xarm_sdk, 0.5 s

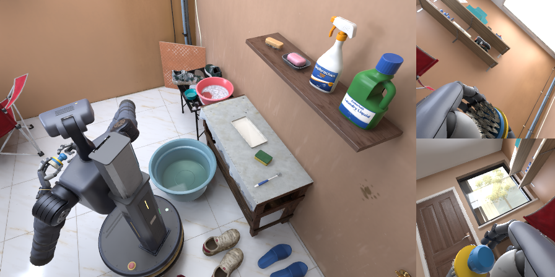R 463 -66 709, 9 100 1, 80 -8 60, 56, tips 15 11 124, 24 82 125, 6 83 125, -10 40 66, -21 39 59. L 467 -7 716, -13 -98 16, -86 3 -50, 55, tips 16 -12 124, 21 -81 125, 3 -83 125, -12 -78 122, -28 -78 110. Base. Camera -660 338 1847, 29 -59 -76, -90 -43 -1
right.set_servo_cartesian([463.1, -66.4, 709.4, 88.8, -53.2, 175.8])
right.set_gripper_position(499)
right.move_thumb(15.0, 11.2, 124.4)
right.move_index(23.7, 82.4, 125.4)
right.move_middle(6.0, 82.7, 125.2)
right.move_ring(-9.9, 39.7, 66.1)
right.move_little(-21.0, 39.5, 59.5)
left.set_servo_cartesian([467.0, -7.1, 716.2, -72.0, -57.9, 157.0])
left.set_gripper_position(484)
left.move_thumb(15.9, -12.3, 124.2)
left.move_index(20.8, -80.7, 125.4)
left.move_middle(3.2, -83.1, 125.3)
left.move_ring(-12.5, -77.9, 122.0)
left.move_little(-27.7, -78.2, 109.5)
base.move(0.0, 0.0, 0.0)

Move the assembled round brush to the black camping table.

right.set_servo_cartesian([464.4, -62.4, 710.4, 90.9, -49.4, 174.7])
right.set_gripper_position(480)
right.move_thumb(15.0, 13.2, 124.4)
right.move_index(23.7, 80.4, 125.4)
right.move_middle(6.0, 80.7, 125.2)
right.move_ring(-10.1, 39.9, 65.8)
right.move_little(-20.8, 39.5, 59.7)
left.set_servo_cartesian([466.7, -6.7, 716.8, -72.0, -57.9, 157.0])
left.set_gripper_position(354)
left.move_thumb(16.7, -39.2, 119.2)
left.move_index(19.8, -67.9, 123.6)
left.move_middle(4.3, -73.0, 123.5)
left.move_ring(-11.5, -75.9, 121.0)
left.move_little(-27.7, -78.1, 109.5)
